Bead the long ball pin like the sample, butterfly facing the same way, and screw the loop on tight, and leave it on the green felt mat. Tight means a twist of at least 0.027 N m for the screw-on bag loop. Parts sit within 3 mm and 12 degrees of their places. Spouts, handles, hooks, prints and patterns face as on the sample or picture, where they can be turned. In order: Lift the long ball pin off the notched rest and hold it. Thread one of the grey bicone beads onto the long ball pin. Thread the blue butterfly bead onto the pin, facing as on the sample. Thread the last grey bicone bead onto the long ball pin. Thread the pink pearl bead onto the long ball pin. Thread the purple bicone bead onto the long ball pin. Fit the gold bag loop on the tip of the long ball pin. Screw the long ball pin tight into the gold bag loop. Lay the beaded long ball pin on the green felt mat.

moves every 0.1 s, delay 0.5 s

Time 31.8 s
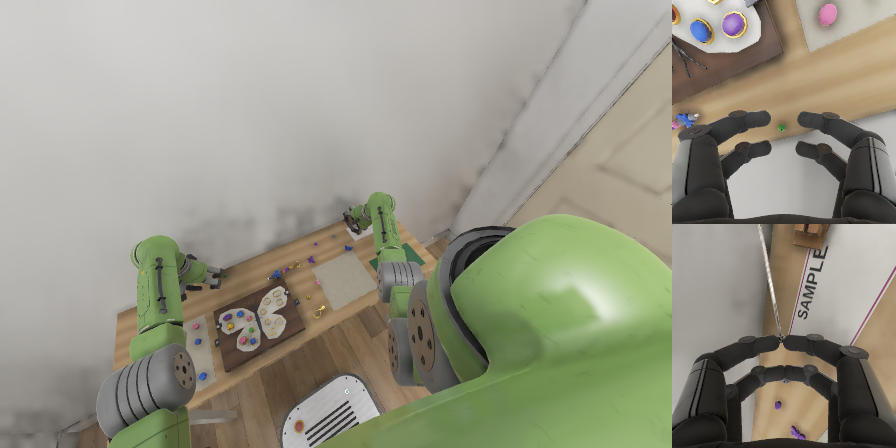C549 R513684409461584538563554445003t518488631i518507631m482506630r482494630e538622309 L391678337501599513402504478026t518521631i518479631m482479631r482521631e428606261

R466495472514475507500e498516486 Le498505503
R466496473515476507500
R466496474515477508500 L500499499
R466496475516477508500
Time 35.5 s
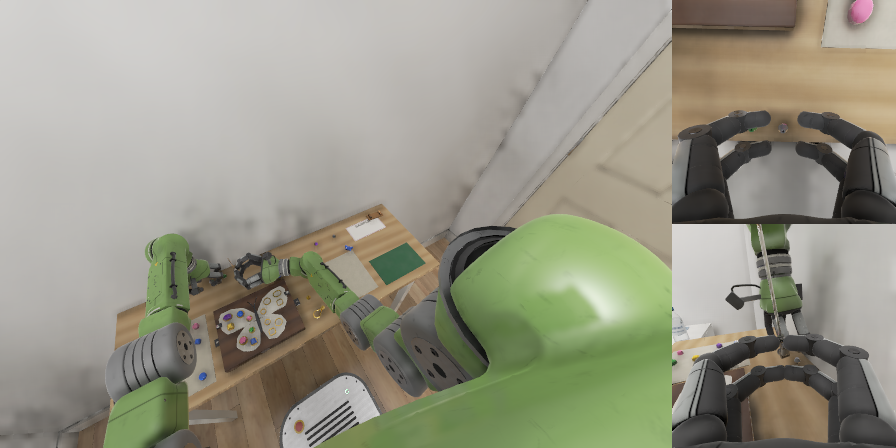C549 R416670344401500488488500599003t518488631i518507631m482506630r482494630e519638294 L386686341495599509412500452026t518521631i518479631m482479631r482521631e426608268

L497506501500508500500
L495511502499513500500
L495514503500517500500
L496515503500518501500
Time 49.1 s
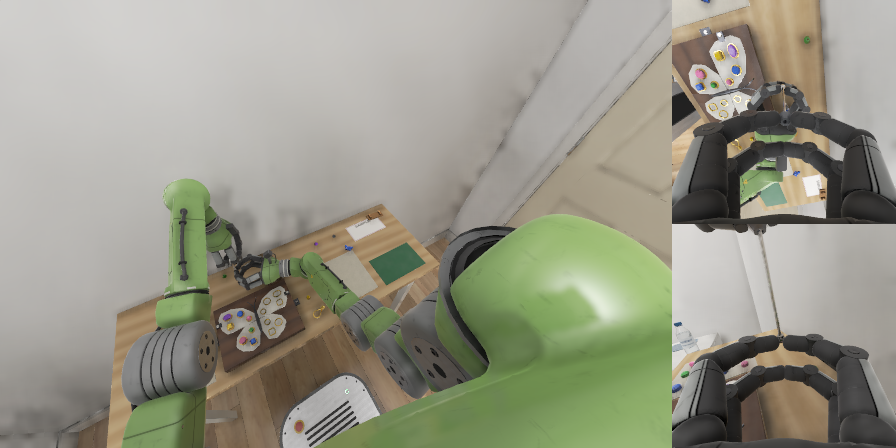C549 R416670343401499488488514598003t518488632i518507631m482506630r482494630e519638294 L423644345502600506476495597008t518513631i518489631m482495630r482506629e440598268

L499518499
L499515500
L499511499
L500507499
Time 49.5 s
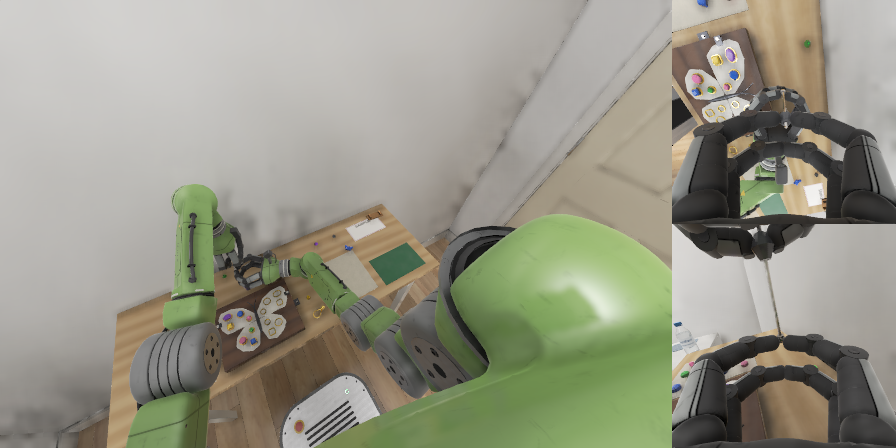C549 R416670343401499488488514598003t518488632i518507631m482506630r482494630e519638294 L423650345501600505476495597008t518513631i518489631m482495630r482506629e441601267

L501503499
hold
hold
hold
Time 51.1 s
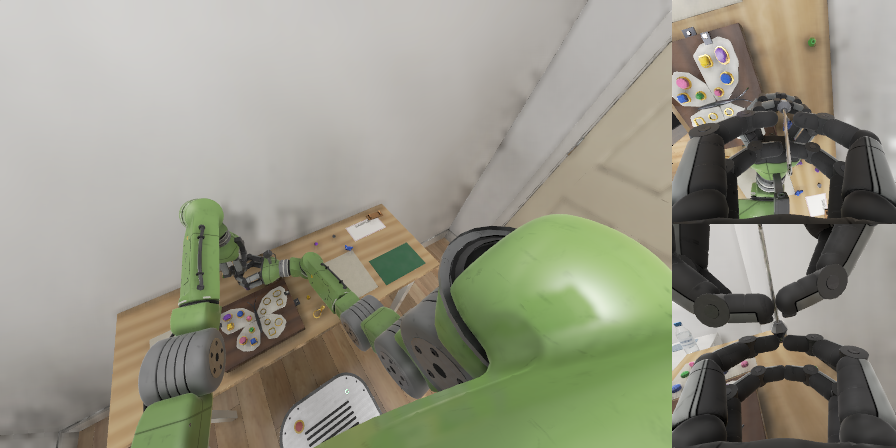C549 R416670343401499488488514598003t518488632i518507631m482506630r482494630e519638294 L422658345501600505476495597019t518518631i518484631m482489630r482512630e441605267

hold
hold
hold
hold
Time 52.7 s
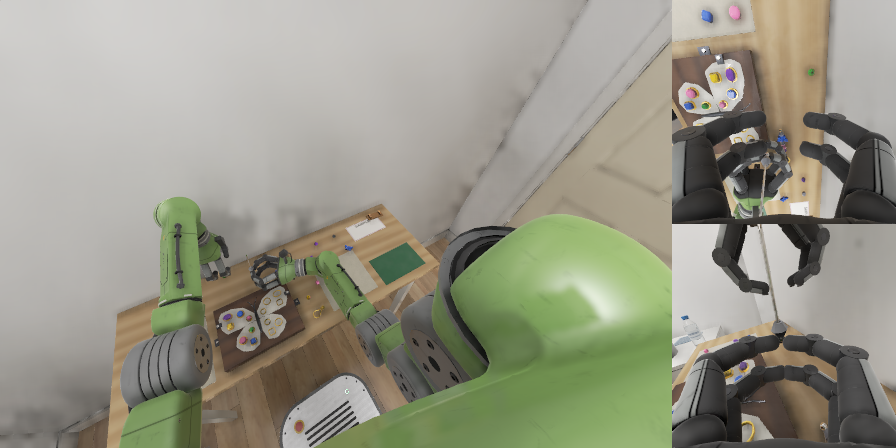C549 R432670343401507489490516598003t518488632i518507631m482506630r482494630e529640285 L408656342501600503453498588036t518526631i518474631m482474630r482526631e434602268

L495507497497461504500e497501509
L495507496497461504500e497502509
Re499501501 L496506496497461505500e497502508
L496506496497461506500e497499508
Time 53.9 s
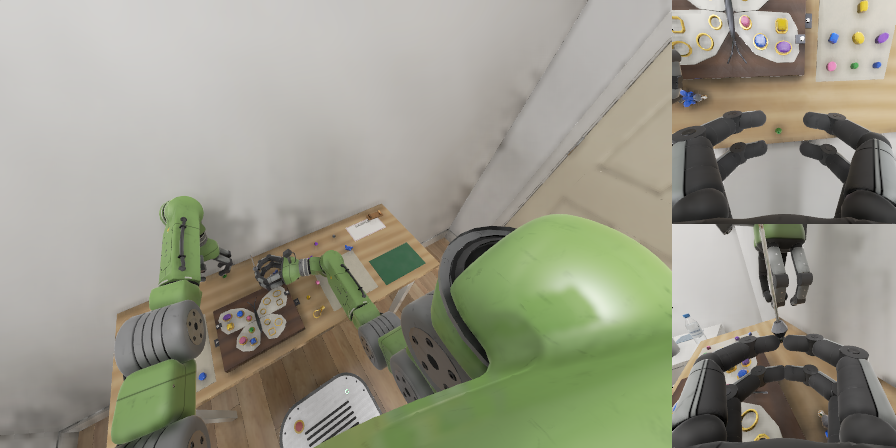C549 R434670343401507488490516598003t518489631i518507631m482506630r482494630e529640285 L400664338495598483418486445036t518526631i518474631m482474630r482526631e431598276

L500504491499462511500e500503502
L501504490499462512500e501503502
L503504490499462512500e502501502
L504504490499463513500e502503502
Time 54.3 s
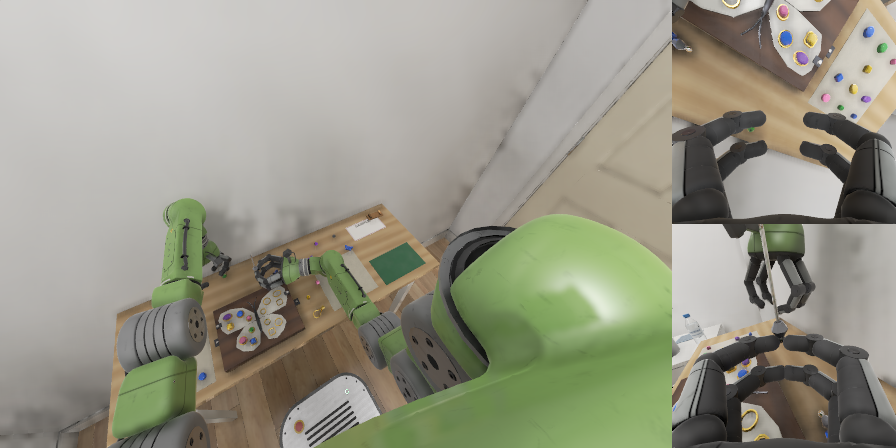C549 R434670343401507488490516598003t518489631i518507631m482506630r482494630e529640285 L399666335493597477462476411036t518526631i518474631m482474630r482526631e431599277

L504504490499463514500e502501502
L505505490499463514500e502502502
L505505491500463515500e502502502
L506506491500463515500e503504502
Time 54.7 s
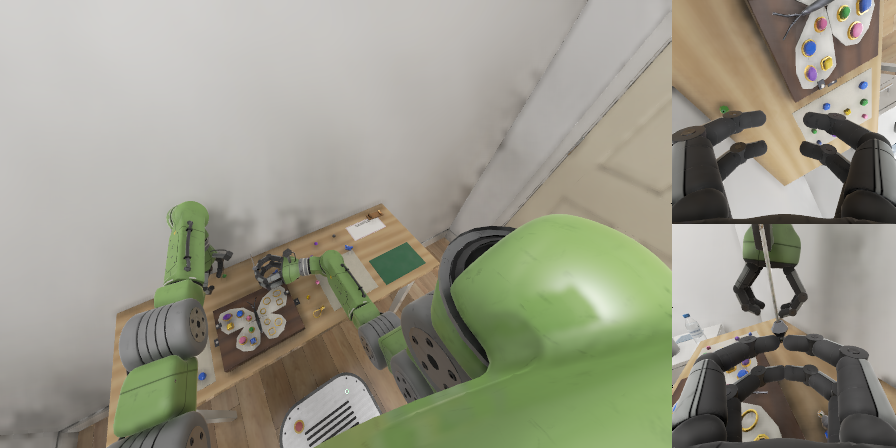C549 R434670343401507488490516598003t518489631i518507631m482506630r482494630e529640285 L400668331492595471517472405036t518526631i518474631m482474630r482526631e431600277

Re499499501 L506506492500465515500e503504503
L506507492500468514500e502502504
L505508493500475512500e502503502
Re499500501 L503509493500482509500e502508500
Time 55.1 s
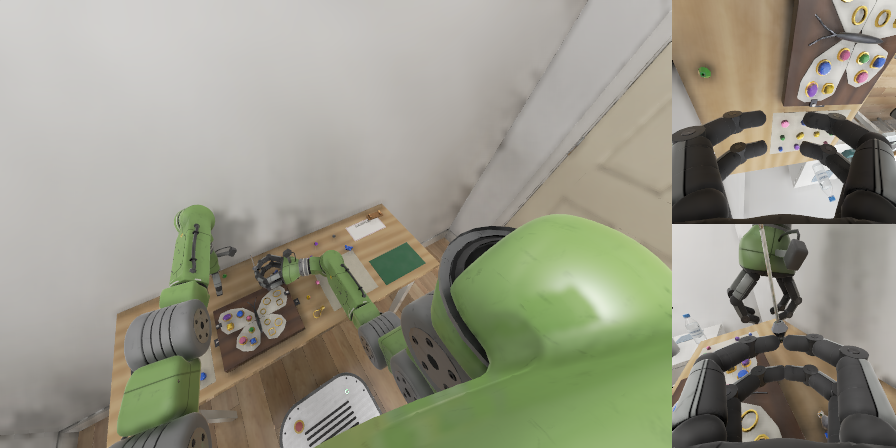C549 R434670343401507488490516598003t518489631i518507631m482506630r482494630e529640285 L401670327490593464567480429036t518526631i518474631m482474630r482526631e433601277

L501509494500491505500e501509499
Re499499501 L500506495e500506499
hold
L500500498
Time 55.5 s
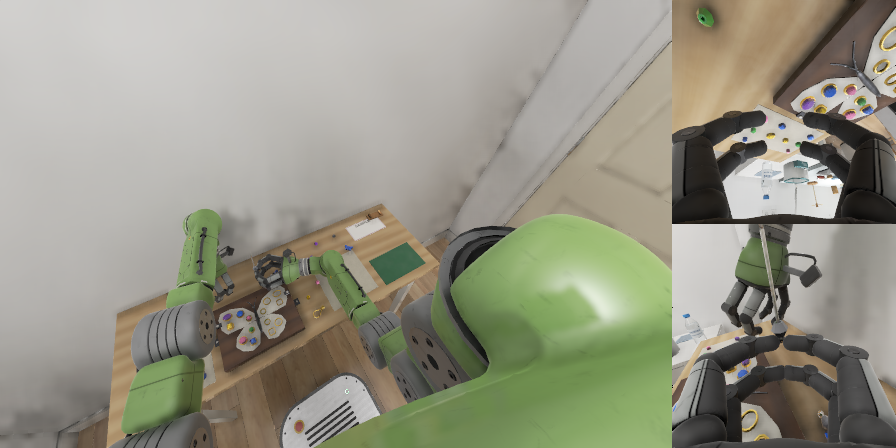C549 R434670343401507488490515598003t518489631i518507631m482506630r482494630e529639285 L403673324489591459594496465036t518526631i518474631m482474630r482526631e434603277

hold
hold
B500498500
B500494500
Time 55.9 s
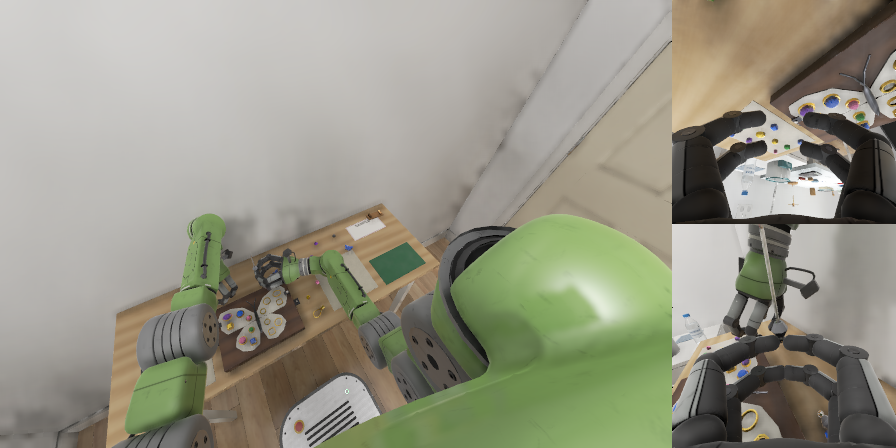C549 R434669343401507488490516598003t518489631i518507631m482506630r482494630e529639285 L404676323488590458596500473036t518526631i518474631m482474630r482526631e434605277

B500486500
B500479500
B499471501
B499464501
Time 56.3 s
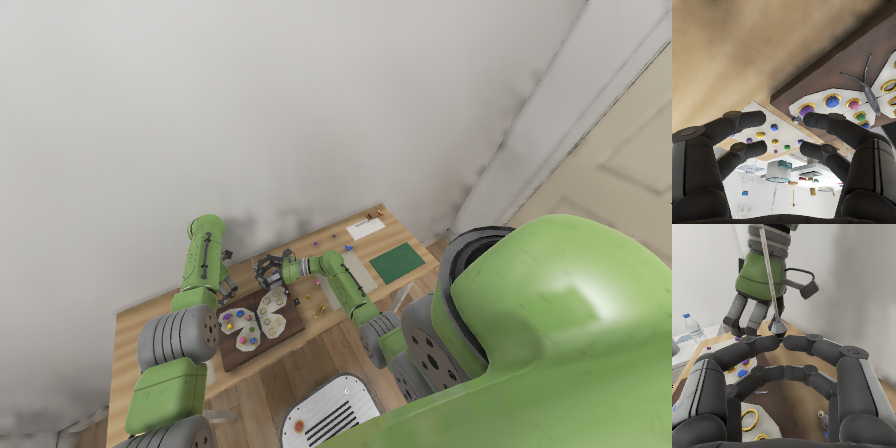C549 R434670343401507488490516598003t518489631i518507631m482506630r482494630e529639285 L404676323488590458596500473036t518526631i518474631m482474630r482526631e434605277

B499458500
B499452500
B499447501
B499443501
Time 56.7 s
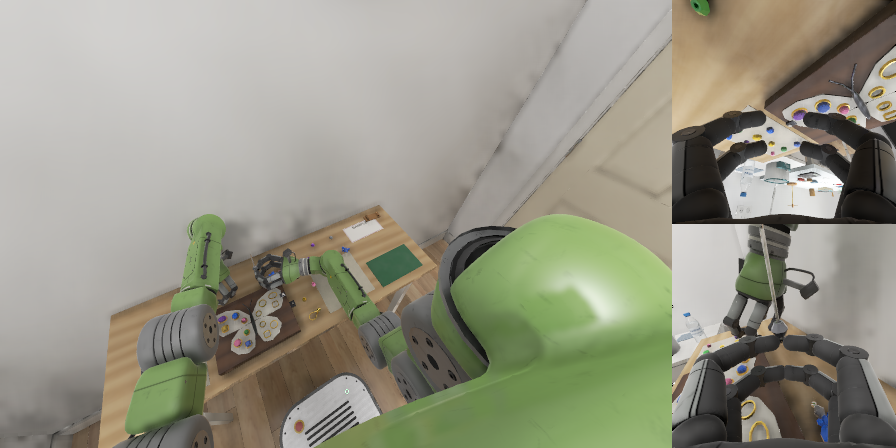C549 R434670343401507488490515598003t518489631i518507631m482506630r482494630e531639286 L404676323488590458596500473036t518526631i518474631m482474630r482526631e436605277

B499440501
B499436500
B499433501
B498432501
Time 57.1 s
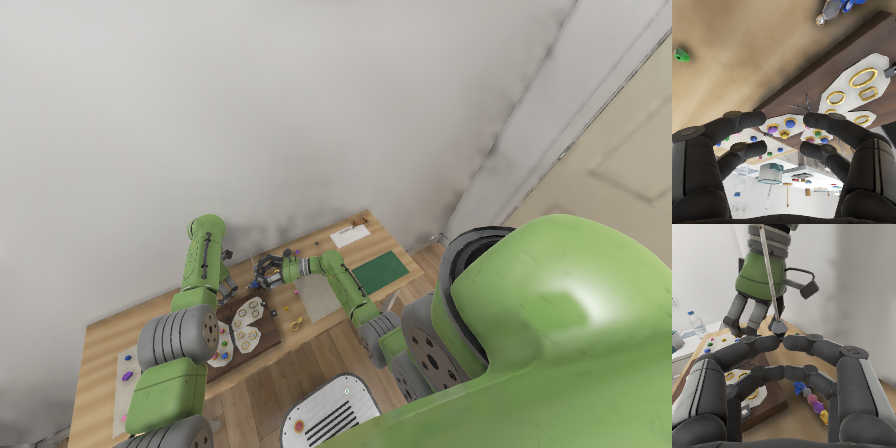C549 R434670343401507488490515598003t518489631i518507631m482506630r482494630e530639285 L404676323488590458596500473036t518526631i518474631m482474630r482526631e435605277

B498431501
B498431500
B499432500
B499435501
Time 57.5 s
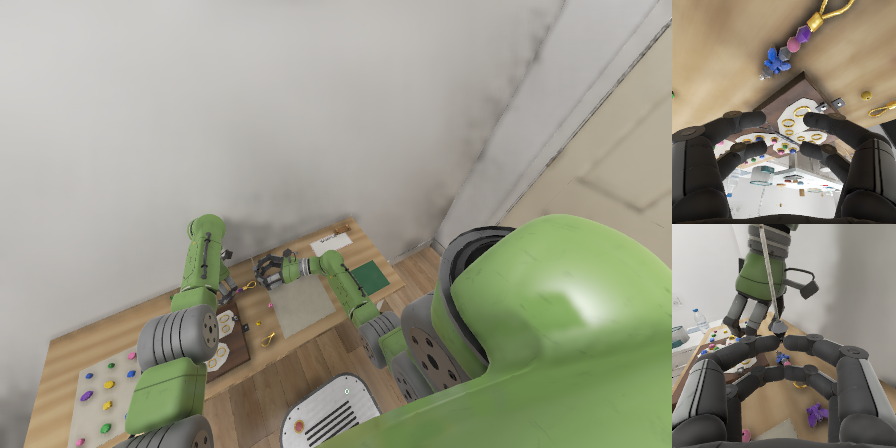C549 R434670343401507488490515598003t518489631i518507631m482506630r482494630e530639285 L404676323488590458596500473036t518526631i518474631m482474630r482526631e435605277

B499438501
R499500498500500499500 B499441501
R499499498 B499445501
B499451501
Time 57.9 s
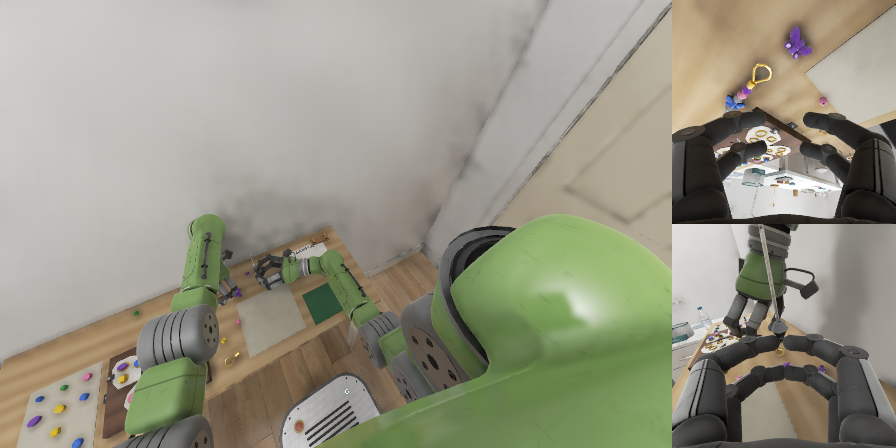C549 R433669343401507488490516598003t518489631i518507631m482506630r482494630e529639285 L403676323488590458596500473036t518526631i518474631m482474630r482526631e434605277

B499456500
B499461500
B499468500
B499476501
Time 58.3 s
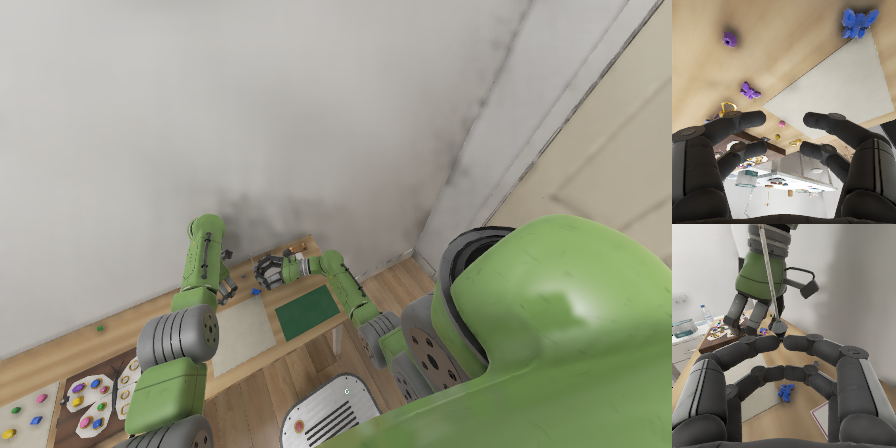C549 R433670342401508488490516598003t518489631i518507631m482506630r482494630e529639284 L403676323488590458596500473036t518526631i518474631m482474630r482526631e434605276

B500483500
B500490500
hold
hold
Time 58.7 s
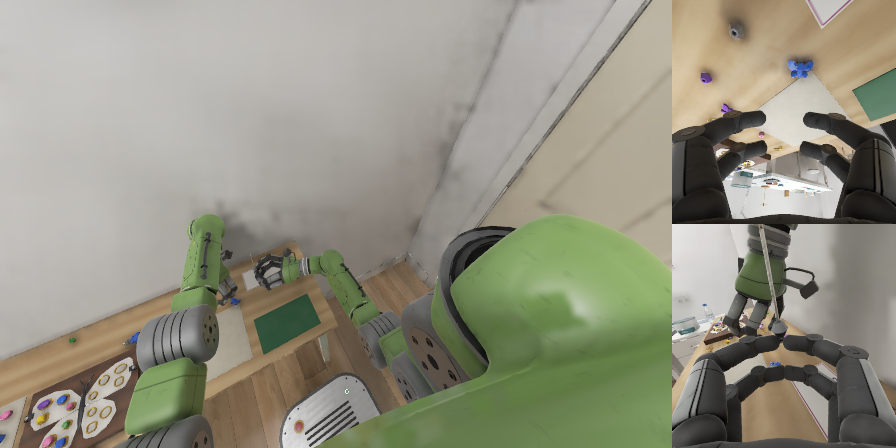C549 R433669342401508488490516598003t518489631i518507631m482506630r482494630e528639284 L403676323488590458596500473036t518526631i518474631m482474630r482526631e433605276

hold
hold
hold
hold
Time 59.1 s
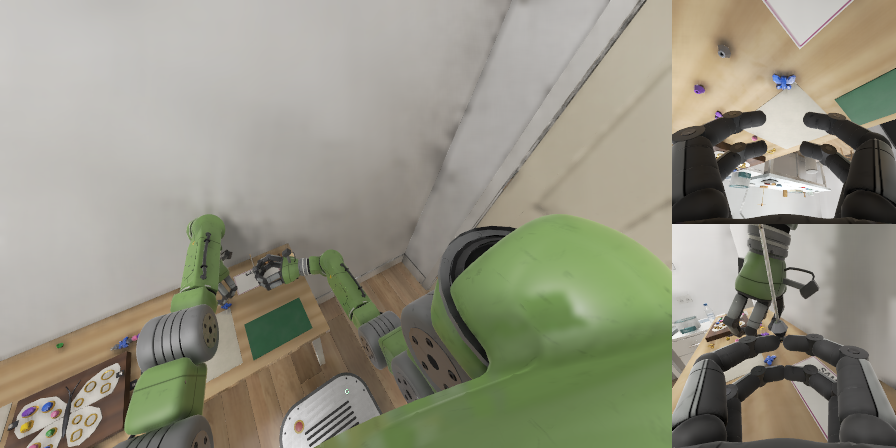C549 R433669342401508488490516598003t518489631i518507631m482506630r482494630e528639284 L403676323488590458596500473036t518526631i518474631m482474630r482526631e433605276

L501506499
L500514498
L500518498
L500516499
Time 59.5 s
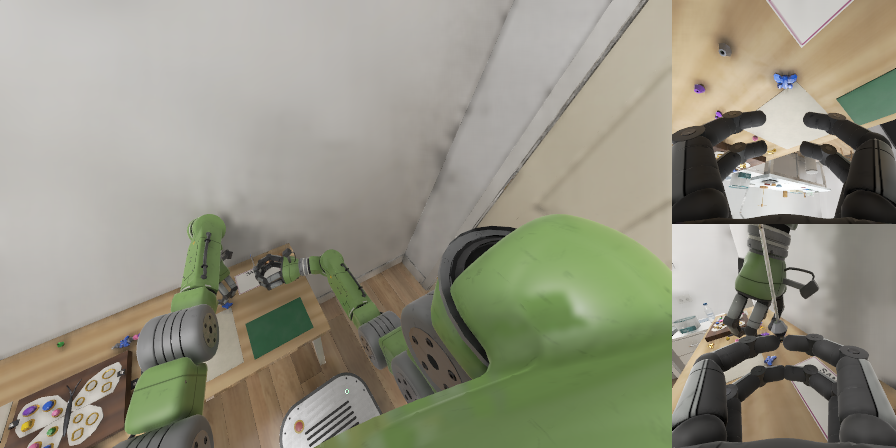C549 R434669343401508488490516598003t518489631i518507631m482506630r482494630e530639285 L404676323488590458596500473036t518526631i518474631m482474630r482526631e435605277

L500510499
hold
hold
hold
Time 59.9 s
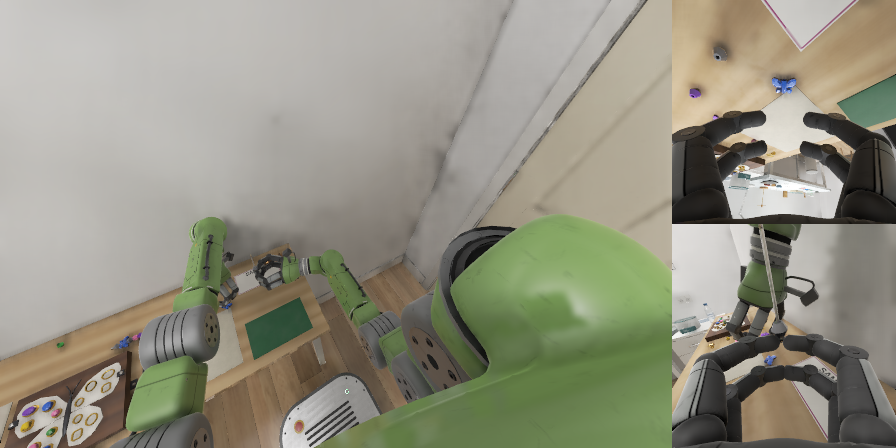C549 R434669343401508488490516598003t518489631i518507631m482506630r482494630e529639285 L403681323488590458596500473036t518526631i518474631m482474630r482526631e434607277

hold
hold
hold
hold
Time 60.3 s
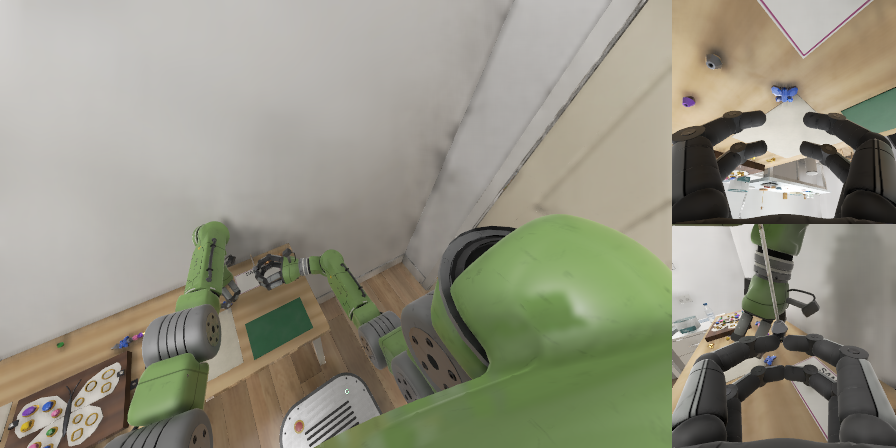C549 R434669343401508488490516598003t518489631i518507631m482506630r482494630e529639285 L403684323488590458596500473036t518526631i518474631m482474630r482526631e434608277

hold
L500501498
L500503497
L499507496500501500500
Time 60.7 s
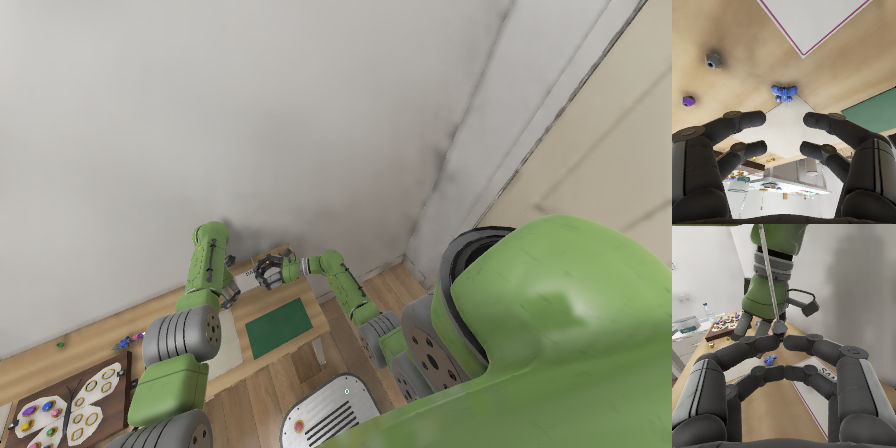C549 R434670343401508488490516598003t518489631i518507631m482506630r482494630e529639285 L403684323488590458596500473036t518526631i518474631m482474630r482526631e434608277

L499512495
L499516494
L498517493
L498516493
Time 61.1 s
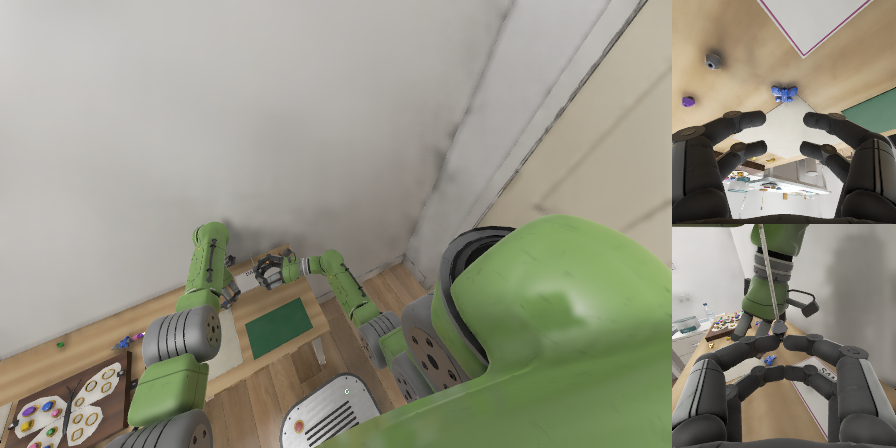C549 R434669343401508488490516598003t518489631i518507631m482506630r482494630e529639285 L403684323488590458596500473036t518526631i518474631m482474630r482526631e434608277

L498514493
L499509494
L500505496
hold
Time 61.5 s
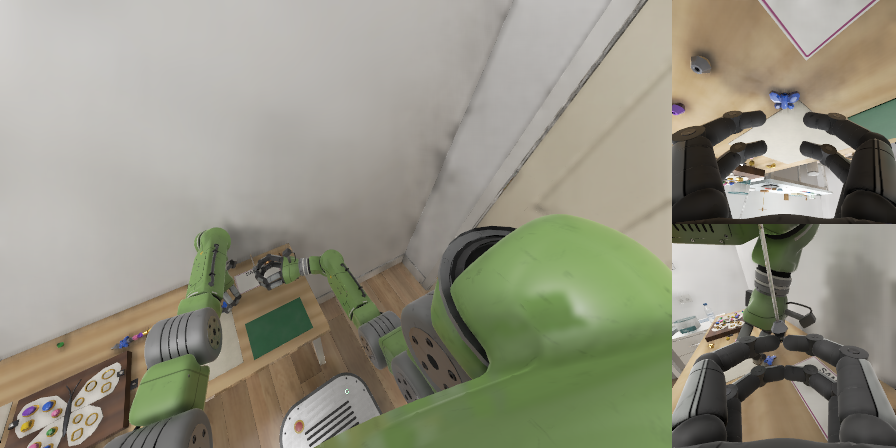C549 R434670343401508488490516598003t518489631i518507631m482506630r482494630e529639285 L403690321488590458596500472036t518526631i518474631m482474630r482526631e434611277

hold
hold
Lt500493500i500505500m500505500r500495500
hold
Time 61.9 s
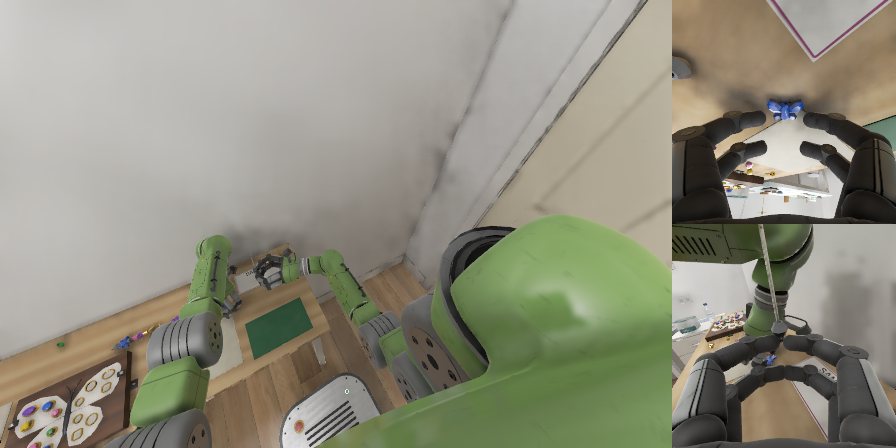C549 R434669343401508488490516598003t518489631i518507631m482506630r482494630e529639285 L402695319488590458596500472036t518526631i518474631m482474630r482526631e433613276

Li500505500m500505500r500495500
Li500505500m500505500r500495500
Lt500499500i500505500m500505500r500495500
Lt500498500i500505500m500505500r500495500
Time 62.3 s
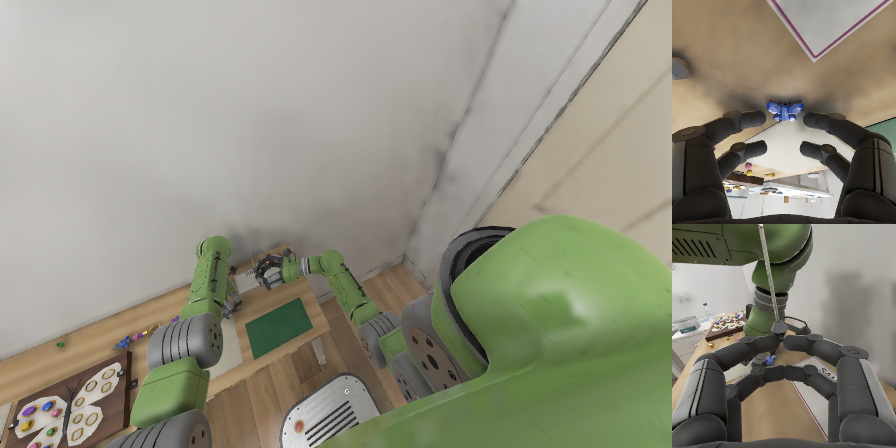C549 R434670343401508488490516598003t518489631i518507631m482506630r482494630e529639285 L402695319488590458596500472034t518525631i518475630m482475630r482525631e433613276

Lt500497500i500501500m500505500r500495500
Lt500502500i500499500m500505500r500495500
Lm500505500r500495500
Lm500505500r500495500
